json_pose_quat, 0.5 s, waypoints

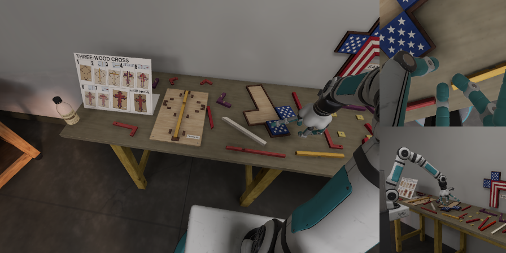R 536 -192 97, 21 -7 -98, -93 -32 -18, 27, tips 0 -22 147, 113 -36 129, 13 17 146, -13 17 146, -112 -36 130. Base. Camera 15 198 705, 60 9 -80, 15 -99 0
{"arm": {"position": [0.536, -0.192, 0.097], "rotation": [0.033, -0.806, 0.582, -0.105], "gripper": 0.027, "thumb": [0.000, -0.022, 0.147], "index": [0.113, -0.036, 0.129], "middle": [0.013, 0.017, 0.146], "ring": [-0.013, 0.017, 0.146], "little": [-0.112, -0.036, 0.130]}, "base": [0.000, 0.000, 0.000]}

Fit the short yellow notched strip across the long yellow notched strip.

{"arm": {"position": [0.474, -0.260, 0.051], "rotation": [0.001, -0.735, 0.678, 0.002], "thumb": [0.000, -0.021, 0.147], "index": [0.112, -0.037, 0.130], "ring": [-0.012, 0.018, 0.146], "little": [-0.114, -0.037, 0.128]}}
